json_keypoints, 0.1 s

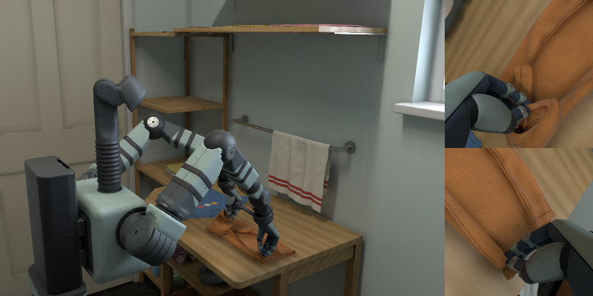R 511 -124 37, -38 -1 -93, 93 -2 -38, 0, tips 13 39 102, 18 45 105, 7 46 105, -10 40 102. L 530 86 83, -38 2 -92, -92 2 38, 0, tips 14 -43 101, 19 -49 106, 3 -44 105, -11 -40 102. Base. Camera -351 -1104 726, 56 79 -25, 82 -58 1
{"right": {"points": [556.4, -123.4, 148.2, 501.9, -124.1, 40.8, 520.4, -124.6, 33.3], "thumb": [13.1, 38.8, 102.1], "index": [18.4, 44.8, 105.2], "middle": [6.9, 46.0, 105.5], "ring": [-10.3, 39.9, 102.4]}, "left": {"points": [575.7, 83.6, 193.3, 520.4, 86.4, 86.4, 538.8, 86.0, 78.7], "thumb": [13.6, -42.9, 100.8], "index": [19.1, -49.2, 106.1], "middle": [3.0, -44.2, 104.6], "ring": [-10.5, -40.1, 102.4]}, "base": [0.0, 0.0, 0.000]}

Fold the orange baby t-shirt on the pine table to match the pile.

{"right": {"points": [568.7, -124.6, 144.0, 508.5, -124.6, 39.7, 526.6, -125.0, 31.1], "thumb": [18.2, 69.1, 81.5], "index": [15.8, 22.5, 92.8], "middle": [4.3, 33.7, 98.7], "ring": [-10.3, 40.3, 102.4]}, "left": {"points": [600.4, 80.5, 184.3, 539.3, 86.8, 80.7, 557.3, 85.2, 71.9], "thumb": [18.6, -69.2, 82.4], "index": [15.9, -24.1, 92.8], "middle": [4.0, -33.6, 98.9], "ring": [-10.5, -40.5, 102.4]}}
